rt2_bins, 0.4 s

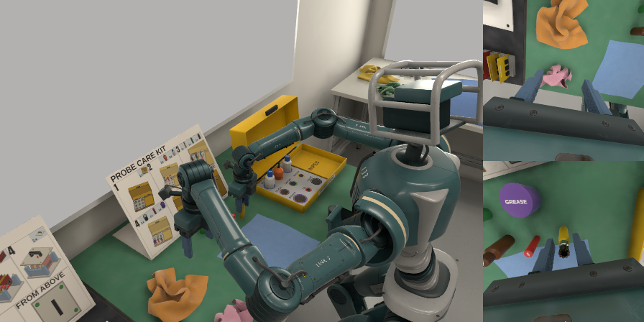R 507 82 858, 2 -1 -100, 2 -100 1, 33. L 380 441 1048, 1 1 -100, 0 -100 -1, 69. Base. Camera -109 932 1753, 49 -67 -56, -81 -59 0

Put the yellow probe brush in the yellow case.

0 128 128 126 128 128 128 179 128 128 128 128 128 128 94 128 128 128
